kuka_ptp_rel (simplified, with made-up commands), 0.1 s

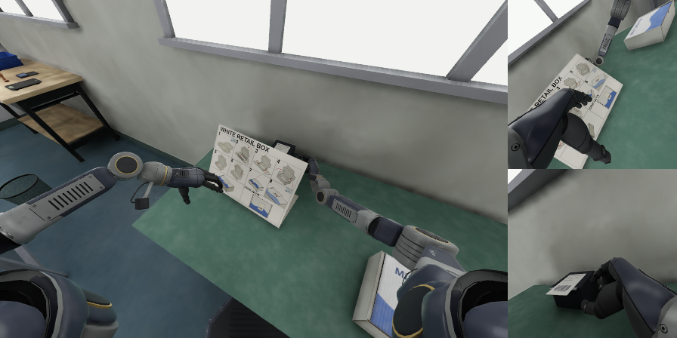R joints 46 51 -103 53 82 26 36, 694 -209 848, 65 62 -45, 76 -50 41, 24, tips 15 20 125, 15 76 126, 6 44 74, -10 40 66, -22 39 60. L joints 72 80 -98 103 118 -51 -56, 430 171 961, 7 -20 -98, -29 93 -21, 96, tips 15 12 123, 21 -106 124, 4 -107 125, -13 -107 122, -28 -104 102. Torso joints 593. Base. Head 0 48. Camera 113 0 1452, 67 0 -75, 0 -100 0

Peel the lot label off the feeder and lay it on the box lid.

R: PTP_REL {A1 -0.80, A2 -0.17, A3 0.32, A4 -0.71, A5 0.00, A6 0.18, A7 0.09}
R: GRIP(19.9)
R: SET_thumb({thumb_x -1.1, thumb_y -6.4, thumb_z 1.1})
R: SET_index({index_x -0.8, index_y 4.7, index_z 1.0})
R: SET_middle({middle_x 0.0, middle_y 0.0, middle_z 1.0})
R: SET_ring({ring_x 0.0, ring_y 0.0, ring_z 1.0})
R: SET_little({little_x 0.0, little_y -1.0, little_z 2.0})
